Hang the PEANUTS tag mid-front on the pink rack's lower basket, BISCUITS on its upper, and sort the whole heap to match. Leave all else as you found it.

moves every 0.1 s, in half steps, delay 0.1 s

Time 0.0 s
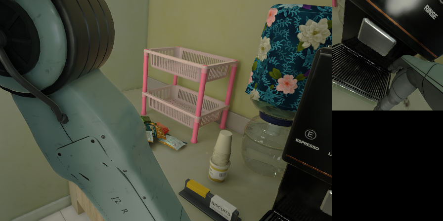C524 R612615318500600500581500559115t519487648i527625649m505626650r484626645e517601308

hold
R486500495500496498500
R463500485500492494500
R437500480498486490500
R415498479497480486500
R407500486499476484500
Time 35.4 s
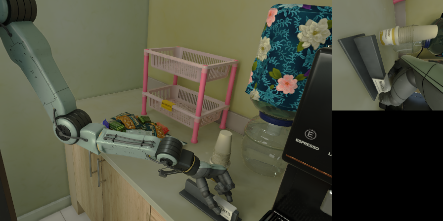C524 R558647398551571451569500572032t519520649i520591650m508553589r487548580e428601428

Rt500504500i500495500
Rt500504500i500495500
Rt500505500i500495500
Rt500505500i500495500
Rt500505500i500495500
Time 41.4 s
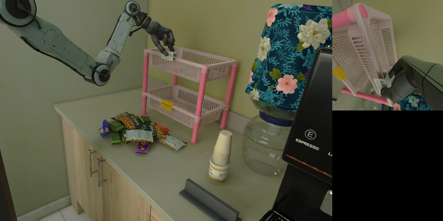C524 R507555548550572452570499571012t520534649i521577650m508554576r487552567e428577507

R512502510
R523504517
R521512515
R512522510
R506524504
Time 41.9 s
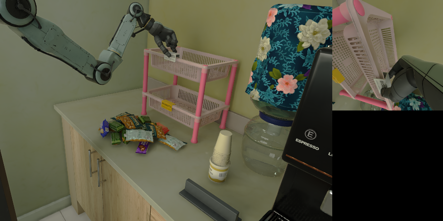C524 R511557551549572452570499571012t520534649i521577650m508554576r487552567e429575507

R500520500
R498512500
hold
hold
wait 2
R500500500t500505499i501494499
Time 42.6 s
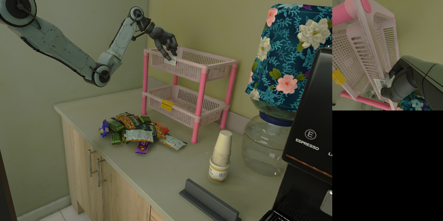C524 R511561551550572452570499571012t520534649i521577650m508554576r487552567e428577506

R500502500t501500500i500499500
Rt500499500i500501500
hold
Rt500499500i500501500
Rt500499500
Rt500495500i499505500m500500501r500500501
R500496500t500492500i499509500m500499506r500498505
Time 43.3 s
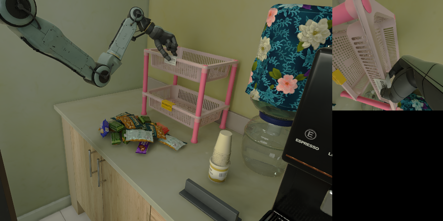C524 R511561551550572452570499571016t520531649i521579650m508554576r487552567e428578505

R500478500t500490500i499511500m500498509r500499506
R498458496t500490500i500511500m500498509r500499506
R479454477t500489500i500511500m500500507r500499506
R456464458t500489500i500511500r500498505
R438480442t500489500i500511500m499501503r500498504
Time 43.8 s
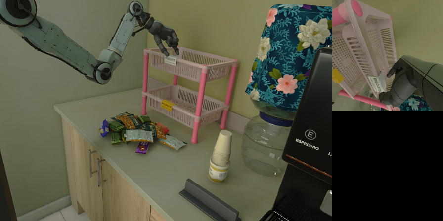C524 R509554549550572452570499571036t519518649i520594650m508552587r487550575e429575507

R425498435500496500500t500489500i500511500
R424528443504488504500t500489500i500510500m500500501
R428554455506482506500t500489500i500510500r500500501
R433572467506478508500t500489500i500510500
R437580474508474510500t500489499i500510499
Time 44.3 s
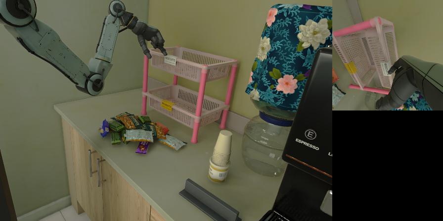C524 R491557534553574460563496577064t519500649i519612651m508552590r487548579e421588498

R439584478508472512500t500491499i500509498
R439586478508470512500
R439584478508470512500
R439584478507470514500
R439584480507470516500
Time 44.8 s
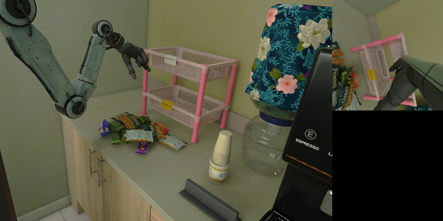C524 R474580529555582481540494591082t519487647i519624649m508552590r487548580e407605474

R441584480507470516500
R441584480505468514500
R441584480505468514500
R441584480505470516500
R441584482503470516500
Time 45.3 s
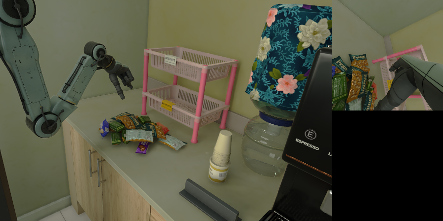C524 R457603524546589500512493599082t519487647i519624649m508552590r487548580e389613449

R443584482501468516500
R443582482501468516500
R443582484501470516500
R445578484499470516500
R455566486498476512500
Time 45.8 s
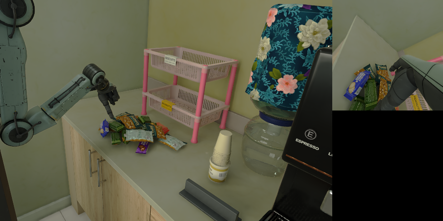C524 R440627520531594513484492598082t519487647i519624649m508552590r487548580e373612434

R468548491498482510500
R482526495498490506500
hold
hold
hold
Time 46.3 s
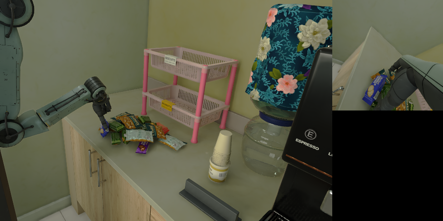C524 R432638518522596516470491595082t519487647i519624649m508552590r487548580e369612431

hold
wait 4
R500510500502500500500
hold
R500504500502500500500
hold
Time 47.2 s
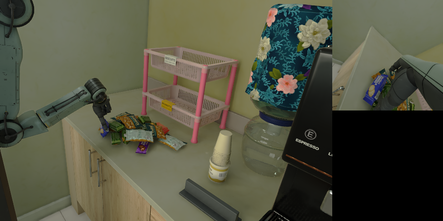C524 R432639518522596516470491595082t519487647i519624649m508552590r487548580e368612431

hold
hold
Rt500508501i500496501
Rt500512501i500493501
Rt500513501i500491501
Rt500511500i500493499
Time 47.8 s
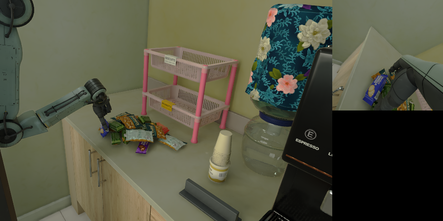C524 R432639518522596517470490595067t519497649i520614651m508552590r487548580e368611431

Rt500511500
Rt500511500i500499498
Rt500511500i500497499
Rt500504500i500493500
Rt500503500i500490500
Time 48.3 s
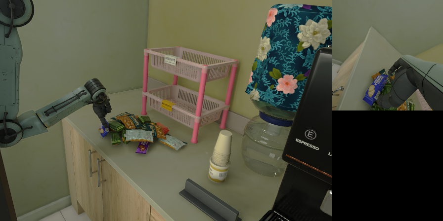C524 R432639518522596517470490595049t519512649i520608650m508552590r487548580e368611431

Rt500503500i500490500
Ri500496500
Rt500503500i500496500
Ri500497500r500500499
Rt500506500i500493500m500500497r500501497
